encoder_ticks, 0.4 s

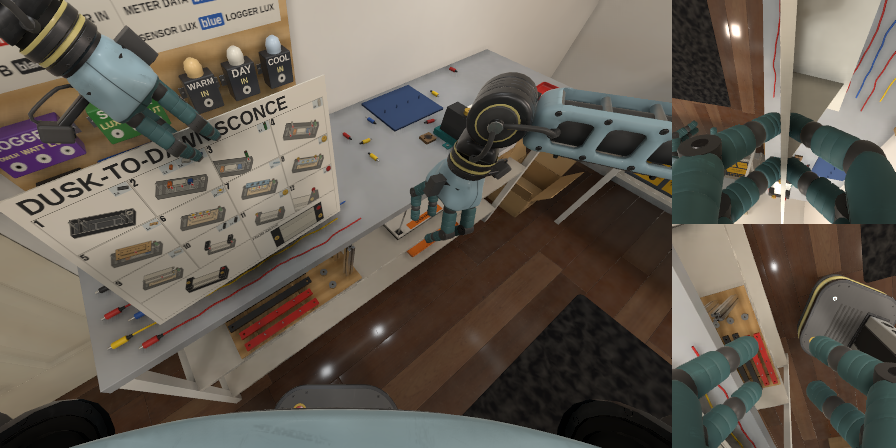R joints 104 55 -104 117 -79 80 40, 413 -173 952, -4 10 -99, -94 -34 0, 34, tips 19 -25 131, 19 25 131, -19 25 131, -19 -25 130. L joints 108 69 -80 116 -65 83 93, 429 183 1122, 18 -43 -89, 77 62 -14, 0, tips 19 5 130, 19 -7 130, -19 -7 130, -19 5 130. Torso joints 674. Base. Head 0 55. Camera 126 1 1363, 57 0 -82, 0 -100 0
3233,2675,865,3381,1146,2962,2502,34,19,-25,131,19,25,131,-19,25,131,-19,-25,130,3274,2829,1134,3372,1311,2997,3110,0,19,5,130,19,-7,130,-19,-7,130,-19,5,130,674,0,0,2048,2048,2675

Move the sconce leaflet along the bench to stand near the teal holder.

3232,2675,864,3381,1145,2961,2502,34,19,-25,131,19,25,131,-19,24,131,-19,-25,131,3358,2757,1158,3244,1367,3095,3105,0,19,-17,116,19,28,104,-19,28,104,-19,-28,104,675,0,0,2048,2049,2674
